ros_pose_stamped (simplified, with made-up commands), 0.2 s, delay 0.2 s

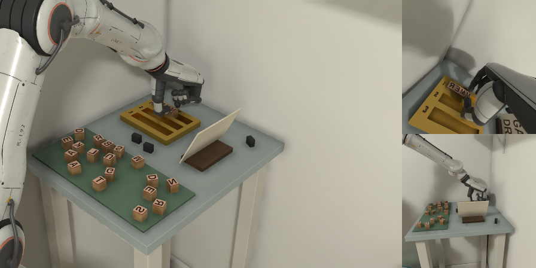R 773 92 26, 5 1 -100, 98 -21 5, 10, tips 24 44 155, 25 89 157, 9 62 103, -14 58 91, -31 56 82. Camera -270 -539 769, 74 38 -55, 49 -87 6
pose: {position: {x: 0.7725, y: 0.0921, z: 0.0261}, orientation: {x: 0.778, y: 0.628, z: 0.022, w: 0.013}}
gripper: {position: 0.0096}
thumb: {thumb_x: 0.0245, thumb_y: 0.0445, thumb_z: 0.1547}
index: {index_x: 0.0251, index_y: 0.0886, index_z: 0.1569}
middle: {middle_x: 0.0091, middle_y: 0.0621, middle_z: 0.1034}
ring: {ring_x: -0.0145, ring_y: 0.0582, ring_z: 0.0914}
little: {little_x: -0.0308, little_y: 0.0565, little_z: 0.0820}

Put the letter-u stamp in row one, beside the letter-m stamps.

pose: {position: {x: 0.7594, y: 0.0913, z: 0.0541}, orientation: {x: 0.789, y: 0.615, z: 0.021, w: 0.014}}
thumb: {thumb_x: 0.0246, thumb_y: 0.0446, thumb_z: 0.1547}
index: {index_x: 0.0250, index_y: 0.0885, index_z: 0.1568}
middle: {middle_x: 0.0090, middle_y: 0.0621, middle_z: 0.1049}
ring: {ring_x: -0.0145, ring_y: 0.0573, ring_z: 0.0937}
little: {little_x: -0.0300, little_y: 0.0555, little_z: 0.0842}
